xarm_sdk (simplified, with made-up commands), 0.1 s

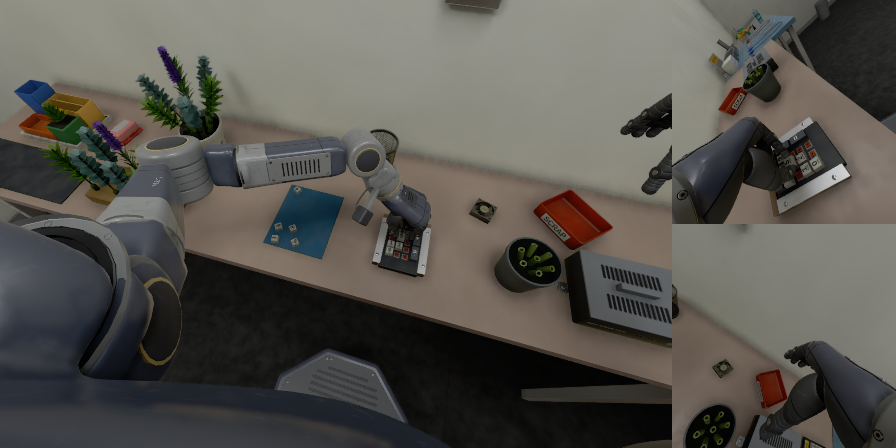R 516 -314 1164, 0 0 -100, 100 0 0, 96, tips 15 -12 123, 21 106 124, 4 106 125, -13 107 122, -28 104 102. L 440 -30 905, 0 0 -100, -2 100 0, 3, tips 15 -33 125, 16 -59 126, 6 -44 70, -10 -40 62, -21 -40 56. Base. Head 17 59. Camera 99 19 1468, 49 15 -86, 30 -95 0
right.set_servo_cartesian([516.4, -313.9, 1164.0, -179.9, -0.1, 90.0])
right.set_gripper_position(850)
right.move_thumb(14.9, -12.0, 123.1)
right.move_index(21.1, 105.6, 124.2)
right.move_middle(3.9, 106.3, 125.3)
right.move_ring(-12.6, 106.7, 121.6)
right.move_little(-28.2, 104.4, 102.2)
left.set_servo_cartesian([440.2, -29.7, 904.7, 180.0, 0.0, -178.8])
left.set_gripper_position(29)
left.move_thumb(15.1, -32.9, 124.8)
left.move_index(15.6, -58.9, 126.1)
left.move_middle(6.4, -43.6, 70.3)
left.move_ring(-9.6, -40.2, 62.1)
left.move_little(-21.3, -40.1, 56.2)
base.move(0.0, 0.0, 0.0)
head.move(17.3, 58.8)

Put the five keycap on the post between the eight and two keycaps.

right.set_servo_cartesian([516.4, -314.0, 1163.9, -179.8, -0.1, 90.0])
left.set_servo_cartesian([440.0, -29.8, 896.1, 180.0, 0.0, -178.8])
left.set_gripper_position(4)
left.move_thumb(15.8, -39.3, 123.1)
left.move_index(16.5, -52.2, 124.2)
left.move_middle(6.3, -43.5, 70.0)
left.move_ring(-9.7, -40.3, 61.9)
left.move_little(-21.1, -40.1, 56.2)
base.move(0.1, 0.0, 0.0)
head.move(17.3, 58.7)
